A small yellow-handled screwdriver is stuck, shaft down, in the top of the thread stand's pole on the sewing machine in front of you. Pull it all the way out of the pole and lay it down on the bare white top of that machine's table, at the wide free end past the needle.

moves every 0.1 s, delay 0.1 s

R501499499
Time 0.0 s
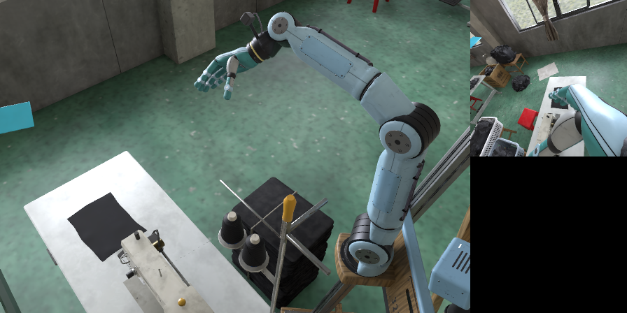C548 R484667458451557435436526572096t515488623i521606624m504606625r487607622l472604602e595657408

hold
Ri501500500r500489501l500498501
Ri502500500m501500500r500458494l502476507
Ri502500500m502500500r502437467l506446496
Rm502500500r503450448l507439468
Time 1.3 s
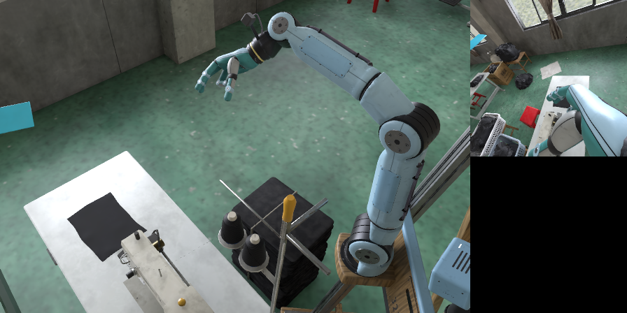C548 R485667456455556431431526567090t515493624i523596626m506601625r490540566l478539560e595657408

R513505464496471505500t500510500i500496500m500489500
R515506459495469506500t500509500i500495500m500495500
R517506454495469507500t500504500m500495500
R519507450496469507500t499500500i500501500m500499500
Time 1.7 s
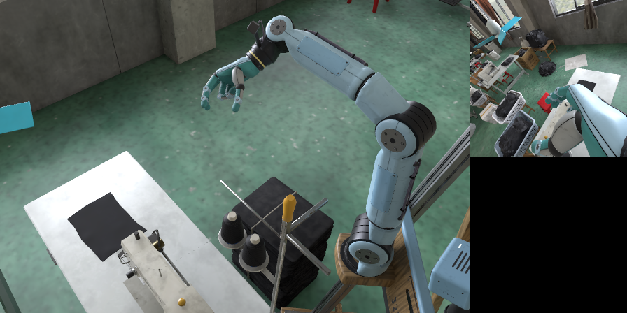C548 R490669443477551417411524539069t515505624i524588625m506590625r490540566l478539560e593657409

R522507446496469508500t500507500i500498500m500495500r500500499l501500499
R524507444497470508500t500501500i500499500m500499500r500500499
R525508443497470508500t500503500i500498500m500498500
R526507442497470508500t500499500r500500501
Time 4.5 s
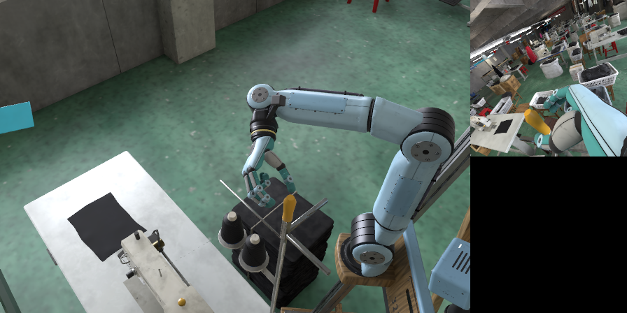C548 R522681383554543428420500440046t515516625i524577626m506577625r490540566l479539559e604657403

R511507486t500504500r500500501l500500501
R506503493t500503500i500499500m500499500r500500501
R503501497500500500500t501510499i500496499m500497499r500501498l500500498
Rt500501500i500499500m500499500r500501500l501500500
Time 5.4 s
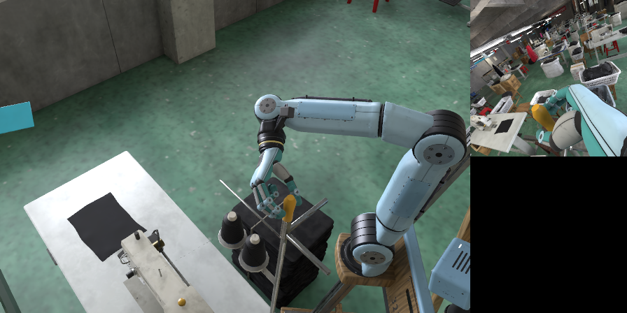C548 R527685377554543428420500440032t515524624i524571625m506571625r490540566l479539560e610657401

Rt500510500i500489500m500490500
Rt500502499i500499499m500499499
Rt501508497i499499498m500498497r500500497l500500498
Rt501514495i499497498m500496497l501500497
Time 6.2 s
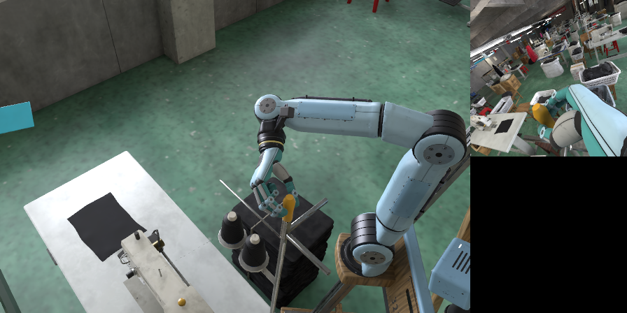C548 R527685377554543428420500440021t515530623i524566625m506566625r490540563l479539556e610657401

Rt501511497r500500497l500500498
hold
Rr500501497l500500498
hold
R501495499l500501498
R501487499
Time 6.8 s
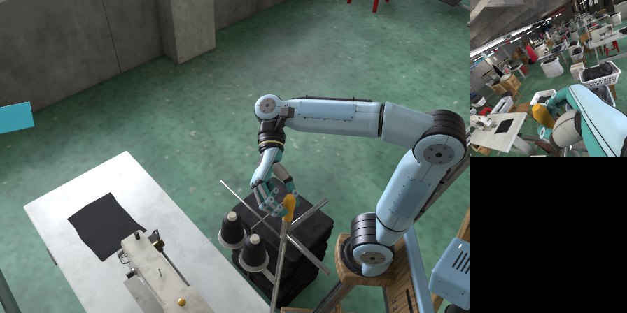C548 R527685377554543428420500440021t515529623i524565625m506565625r490541558l479540553e610657401

R501474499r499501499
R501461499
R501453500
R501452500r500502499l500501500
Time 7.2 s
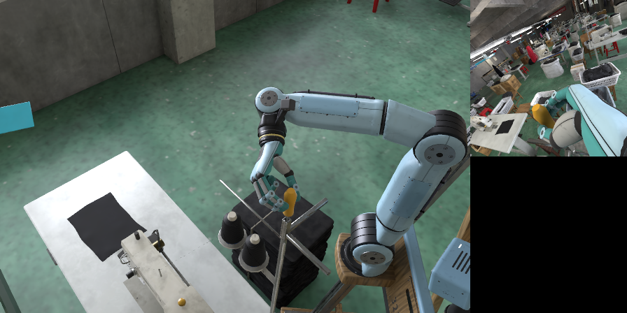C548 R527677377554543428420500440021t515529623i524565625m506565625r490542556l478541551e610657401

R501462500
R501477499
hold
hold
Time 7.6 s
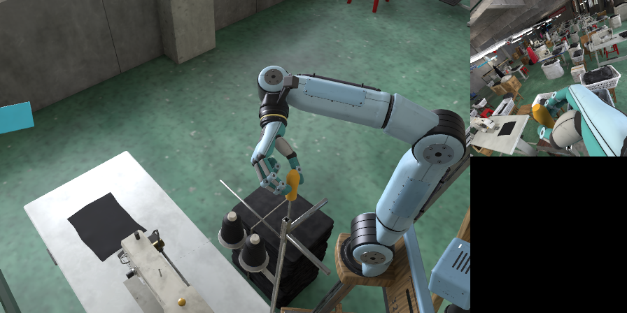C548 R527664377554544428420500440021t515529623i524565625m506565625r490543556l478542551e609657401

hold
hold
R494505508505502500500
R486512517512504500500
R476521530520507501500
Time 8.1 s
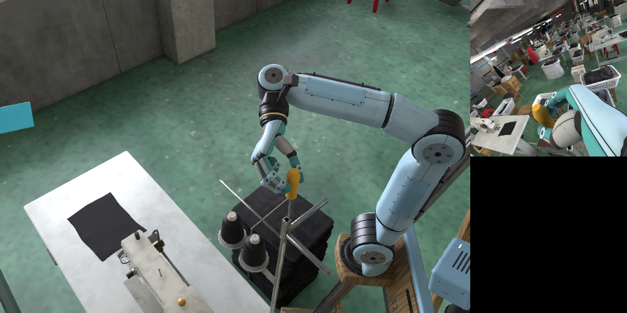C548 R527663377554543428420500440021t515529623i524565625m506565625r490543556l478542551e609657401

R469528538525509501500
R464533545527510502500
R461537547527510503500
R460540548526509504500
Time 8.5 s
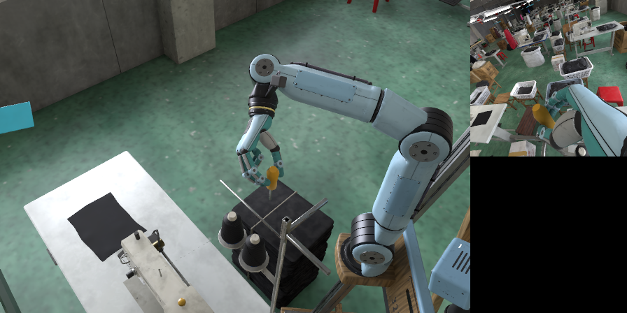C548 R516673390547563438414515450021t515529623i524565625m506565625r490543556l478542551e602657403

R459543549525508505500
R459545549523507506500
R459546548521507507500
R460548547518505507500
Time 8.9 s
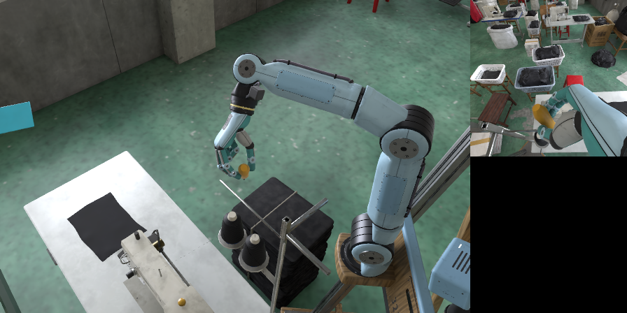C548 R501689408538581454409523465021t515529623i524565625m506565625r490543556l478542551e592657406

R460550547516504508500
R460552547514503508500
R461553546512502509500
R461554544510500509500
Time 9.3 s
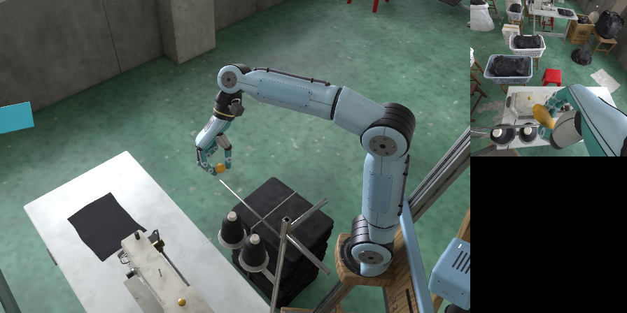C548 R487707425528591470406521475021t515529623i524565625m506565625r490543556l478542551e583658409

R461556543508499510500
R462557543506498510500
R462558542505498510500
R463559541504497510500
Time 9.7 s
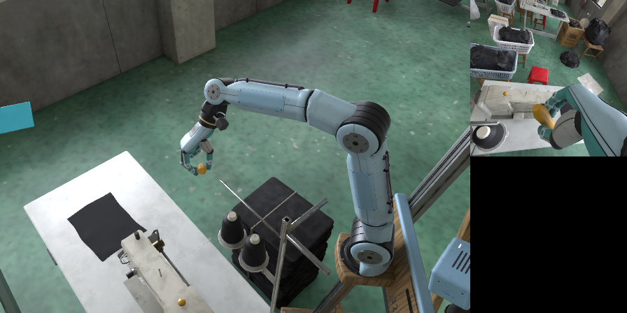C548 R472726441519596479404513475021t515529623i524565625m506565625r490543556l478542551e570662414

R463561540503496510500
R464562540502495511500
R464563539501494511500
R465563537501494511500
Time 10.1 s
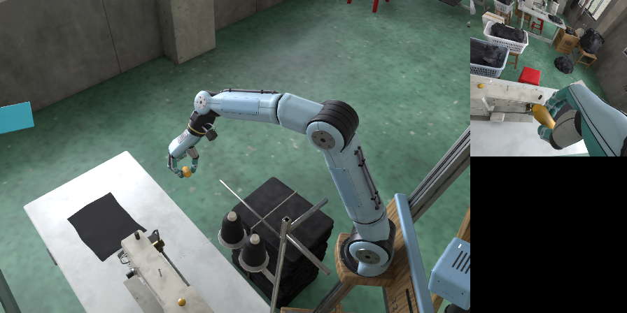C548 R459747456509598483404504471021t515529623i524565625m506565625r490543556l478542551e555669424

R465564536501494510500
R465565534501494510500
R465566533502494510500
R465566532502495510500
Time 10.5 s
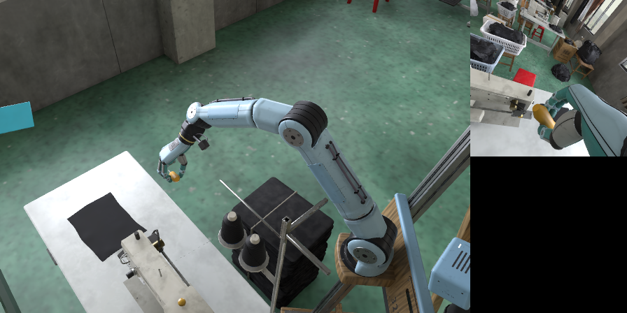C548 R447767467500599484407494465021t515529623i524565625m506565625r490543556l478542551e541682439

R466567531503495510500
R467568530504496509500
R467569528506497509500
R467569526507498508500e473562526
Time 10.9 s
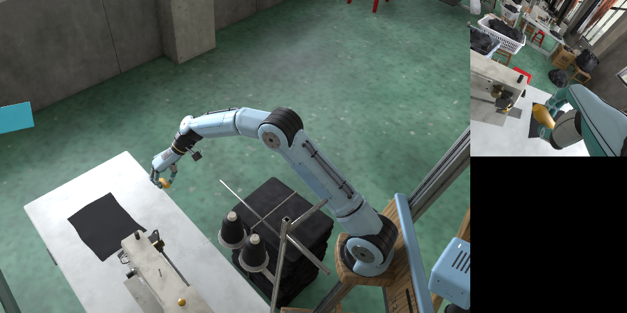C548 R433793480489599488411485457021t515529623i524565625m506565625r490543556l478542551e530701454

R468570525508499508500e476563521
R469571523510501507500
R470572522511502507500
R471573520513504506500
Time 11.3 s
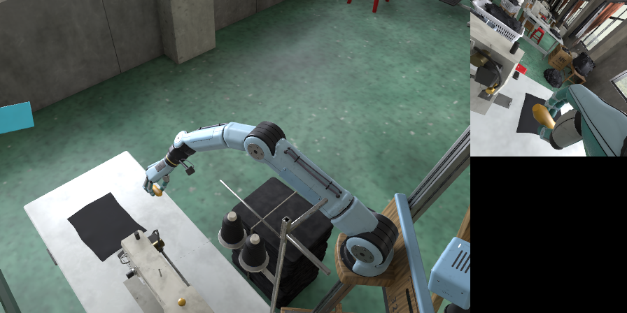C548 R421818490481598496413482454021t515529623i524565625m506565625r490543556l478542551e521723462

R472574519514505506500
R473575516516507505500
R475576514516508505500
R479578511516508504500e488575493
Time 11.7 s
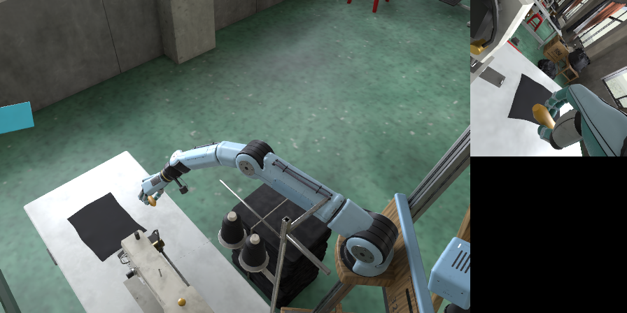C548 R411844498476596513412484456021t515529623i524565625m506565625r490543556l478542551e515747465

R482577509514508503500e492580487
R487568506511507503500e494576484
R492555504508505502500
R496538501505503502500
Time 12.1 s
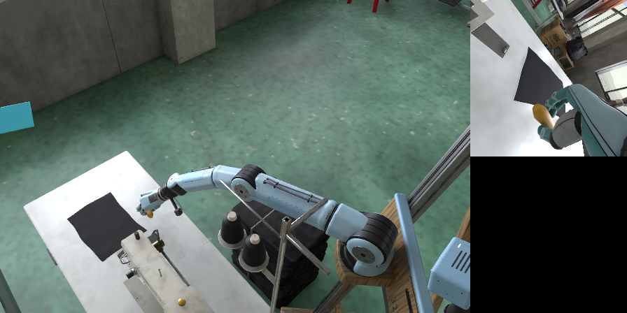C548 R404870503475592530409488461021t515529623i524565625m506565625r490543556l478542551e511773461

R498525499
R499513499
R500507499
R500502499
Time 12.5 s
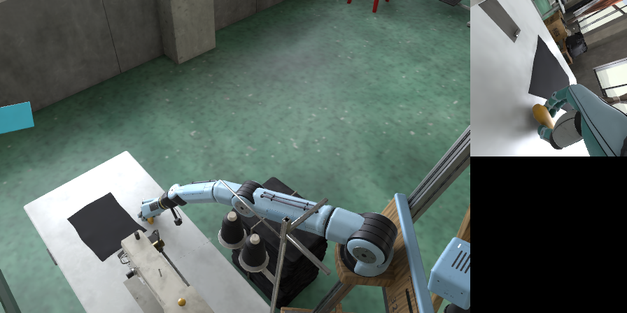C548 R403882503474590535408488463021t515529623i524565625m506565625r490543556l478542551e511788457

hold
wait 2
Rt501506499i500497500m500497499
Rt501500500i500500501m500499500
Rt500499500i500501500m500501500
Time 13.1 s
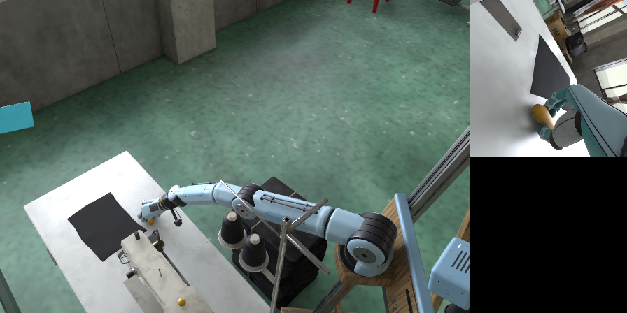C548 R403882503474590535408488463021t515529624i524565625m506565625r490543556l478542551e512790457

hold
Rt500499500i500501499m500501500
Ri500501500m500501500
Rt500498500i500502500m500502500
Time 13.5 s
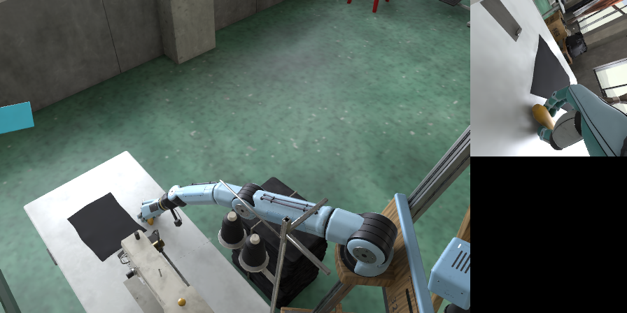C548 R403882503474590535408488463024t515528624i524567625m506567625r490543556l478542551e512790457

Rt500497500
R501495500t500495500i500503500m500503500
R501488500t500490500i500506500m500506500r500498504l501498502
R501476500t500495501i500503500m500503500
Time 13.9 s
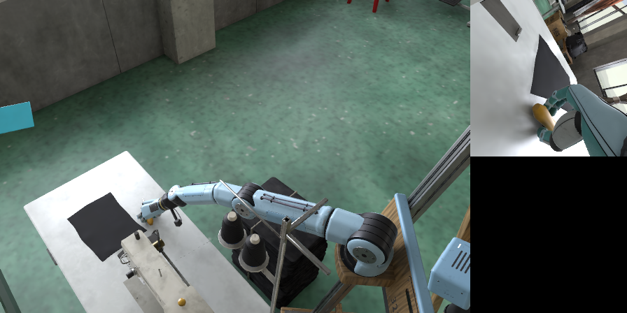C548 R403882503474590535408488463030t515525623i524570625m506570625r490543556l478542551e512790457

R502464498t500495501i500505500m500505500r500499503l501498503
R504454496m500503500r500498503l500499505
R507447495t500495500i500506500m500506500r500498504
R510445494t500493500i500508500m500508500
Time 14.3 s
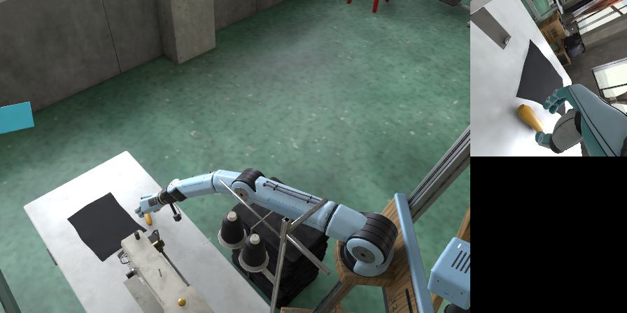C548 R403870503474590535408488463042t515518624i524575625m506575625r490540561l478539556e511775461

R513447493t500493500r500500502l501500502
R512458493r500500502
R508475495l500500502
Rr500500502l500500501
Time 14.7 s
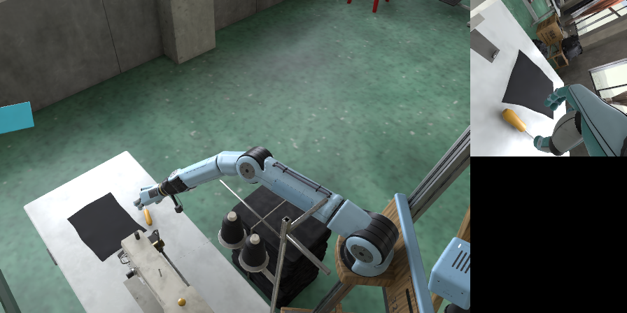C548 R407855501474590535408487463056t515511624i524582625m506583625r490540564l479539558e516754467

hold
R501498499r500501501
hold
hold
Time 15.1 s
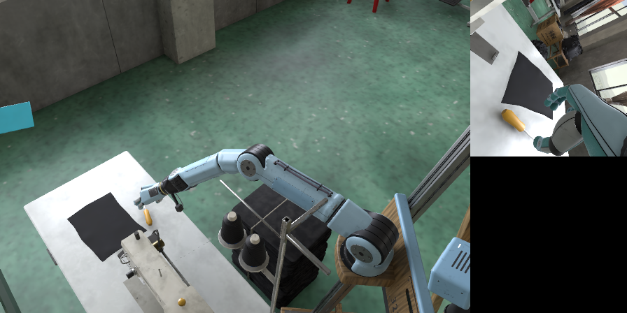C548 R407853501474590535408488463057t515511624i524583625m506583625r490540566l479539559e516751468

hold
hold
R501498499
hold
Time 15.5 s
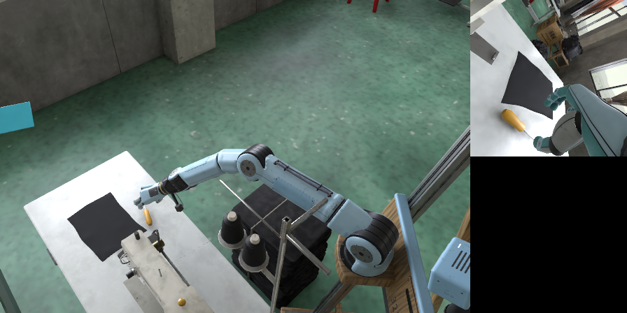C548 R407853501474590535408488463057t515511624i524583625m506583625r490540566l479539559e516751468

hold
hold
hold
hold
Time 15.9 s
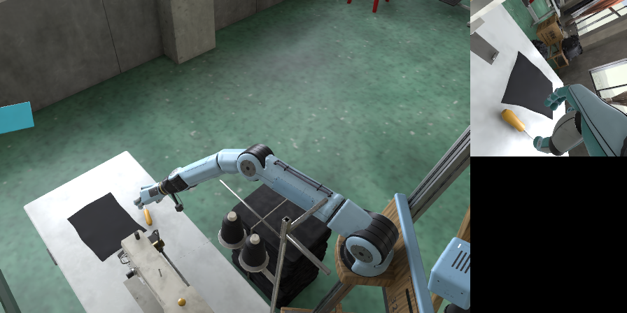C548 R407853501474590535408488463057t515511624i524583625m506583625r490540566l479539559e516751468

done
